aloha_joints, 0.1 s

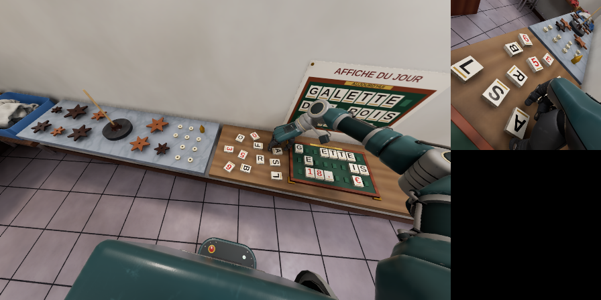R joints 77 41 -96 72 124 -67 -86, 555 -140 905, -1 -1 -100, -25 97 -1, 37, tips 15 12 124, 16 85 125, 6 44 73, -10 41 63, -21 39 58. Torso joints 755. Base. Camera 125 11 1465, 55 12 -82, 21 -98 0
[1.350, 0.723, -1.671, 1.249, 2.156, -1.177, -1.507, 0.38, 0.015, 0.012, 0.124, 0.016, 0.085, 0.125, 0.006, 0.044, 0.073, -0.010, 0.041, 0.063, -0.021, 0.039, 0.058, 0.755, 0.000, 0.000, 0.000]

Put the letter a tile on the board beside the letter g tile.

[1.362, 0.758, -1.667, 1.302, 2.144, -1.126, -1.411, 0.34, 0.015, 0.014, 0.125, 0.015, 0.081, 0.126, 0.006, 0.044, 0.074, -0.010, 0.041, 0.065, -0.021, 0.039, 0.059, 0.755, 0.000, 0.000, 0.000]
